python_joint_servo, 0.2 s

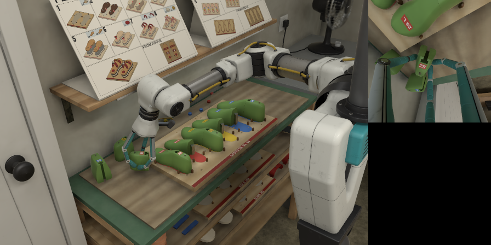R joints 86 23 -93 107 68 -76 -36, 610 60 63, 25 15 -96, -53 85 0, 28, tips 0 -42 199, 10 6 198, -5 5 197. Torso joints 318. Base. Camera -148 606 785, 59 -61 -53, -74 -67 -5
arm.servo_j([1.500, 0.409, -1.629, 1.866, 1.178, -1.324, -0.622])
arm.gripper.move(0.028)
arm.move_thumb(0.000, -0.042, 0.199)
arm.move_index(0.010, 0.006, 0.198)
arm.move_middle(-0.005, 0.005, 0.197)
torso.move(0.318)
base.move(0.000, 0.000, 0.000)

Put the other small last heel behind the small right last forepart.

arm.servo_j([1.507, 0.425, -1.628, 1.903, 1.207, -1.318, -0.710])
arm.gripper.move(0.013)
arm.move_thumb(0.000, -0.022, 0.196)
arm.move_index(0.007, -0.006, 0.195)
arm.move_middle(-0.001, -0.011, 0.192)
